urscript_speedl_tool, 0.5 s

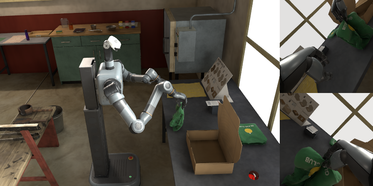R 270 1028 1644, 13 99 1, 99 -13 4, 0, tips 15 38 125, 24 52 125, 6 52 127, -13 48 121. L 189 1063 1899, 25 97 0, -90 23 36, 30, tips 17 -24 124, 26 -70 124, 6 -70 124, -15 -70 121. Base. Camera 1210, -2 48 87, 100 4 0

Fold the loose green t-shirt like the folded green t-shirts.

speedl(in_tool([0.000, -0.035, -0.083, -0.11, 0.01, -0.06]), a=5) # right
rq_move(255) # right
set_thumb([0.000, 0.000, 0.000]) # right
set_index([0.000, 0.000, 0.000]) # right
set_middle([0.000, 0.000, 0.000]) # right
set_ring([0.000, 0.000, 0.000]) # right
speedl(in_tool([0.000, 0.000, 0.000, 0.00, 0.00, 0.00]), a=5) # left
rq_move(175) # left
set_thumb([0.000, 0.000, 0.000]) # left
set_index([0.000, 0.000, 0.000]) # left
set_middle([0.000, 0.000, 0.000]) # left
set_ring([0.000, 0.000, 0.000]) # left
set_base([0.000, 0.000, 0.000])
